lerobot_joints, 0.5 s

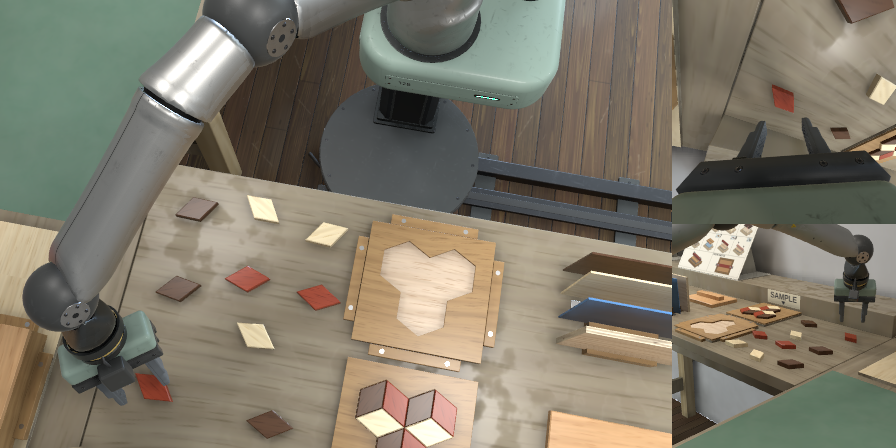R joints 37 56 14 58 12 57 -73, 698 -300 70, 34 23 -91, -59 81 -2, 50. Torso joints 508. Camera 700 -30 990, -28 -6 -96, -19 98 0
{"j1.pos": 37.5, "j2.pos": 56.2, "j3.pos": 13.8, "j4.pos": 57.8, "j5.pos": 12.1, "j6.pos": 56.9, "j7.pos": -73.1, "grip.pos": 45, "t1.pos": 507.8}

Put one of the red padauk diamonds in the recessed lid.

{"j1.pos": 38.5, "j2.pos": 56.7, "j3.pos": 14.7, "j4.pos": 58.5, "j5.pos": 13.3, "j6.pos": 55.9, "j7.pos": -73.3, "grip.pos": 45, "t1.pos": 507.8}
